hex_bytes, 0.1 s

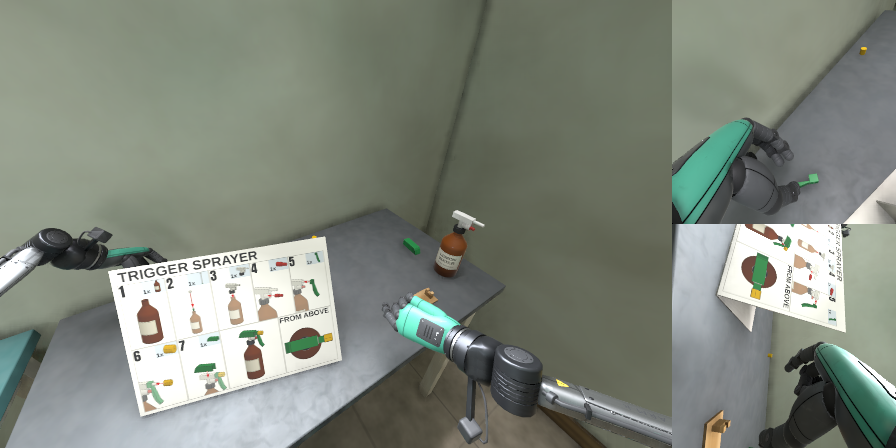R 156 452 311, 12 60 79, -95 -17 27, 54, tips 14 0 125, 15 94 125, 6 44 74, -10 40 66, -22 39 60. L -479 476 432, 42 90 -12, -2 -12 -99, 26, tips 15 -26 124, 24 -67 126, 6 -68 125, -10 -40 66, -21 -39 60. Base. Camera 1445, 0 56 83, 100 0 0

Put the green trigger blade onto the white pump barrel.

8008008008008008007048008008008008008008008008008008008008008008007C27F685C7F47EA802BAC800800800800800800800800800800800800800800800800800800
